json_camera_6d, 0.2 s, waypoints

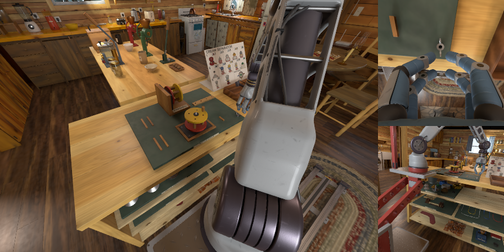R 312 -101 786, 0 71 71, 75 -46 46, 16, tips 18 -16 147, 18 16 147, -18 16 147, -18 -16 147. Base. Head -34 44. Camera 1385, 0 -71 -70
{"arm": {"position": [0.312, -0.101, 0.786], "rotation": [-0.657, -0.532, 0.535, 0.754, -0.464, 0.465], "gripper": 0.016, "thumb": [0.018, -0.016, 0.147], "index": [0.018, 0.016, 0.147], "middle": [-0.018, 0.016, 0.147], "ring": [-0.018, -0.016, 0.147]}, "base": [0.000, 0.000, 0.000], "head": [-0.598, 0.775]}

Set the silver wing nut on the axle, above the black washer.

{"arm": {"position": [0.305, -0.101, 0.797], "rotation": [-0.656, -0.532, 0.536, 0.755, -0.464, 0.463], "gripper": 0.015, "thumb": [0.018, -0.016, 0.146], "index": [0.018, 0.016, 0.147], "middle": [-0.018, 0.016, 0.146], "ring": [-0.018, -0.016, 0.146]}, "base": [0.000, 0.001, 0.000], "head": [-0.596, 0.775]}
